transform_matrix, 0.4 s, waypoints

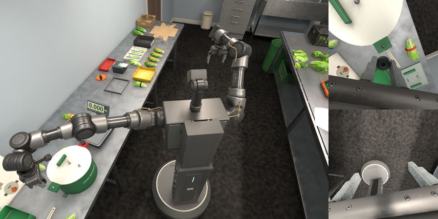R 565 -284 363, 0 0 -100, 0 -100 0, 110. L -234 796 249, 0 0 -100, -90 -43 0, 29. Base. Camera -646 267 1146, 68 -9 -73, -11 -99 2
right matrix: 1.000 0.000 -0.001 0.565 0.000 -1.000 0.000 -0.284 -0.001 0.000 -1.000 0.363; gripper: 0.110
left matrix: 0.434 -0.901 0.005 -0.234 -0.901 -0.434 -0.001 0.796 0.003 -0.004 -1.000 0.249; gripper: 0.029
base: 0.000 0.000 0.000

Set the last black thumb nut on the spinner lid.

right matrix: 1.000 0.000 0.000 0.565 0.000 -1.000 0.000 -0.284 0.000 0.000 -1.000 0.363
left matrix: 0.631 -0.775 0.005 -0.234 -0.775 -0.631 0.000 0.795 0.003 -0.003 -1.000 0.227; gripper: 0.000
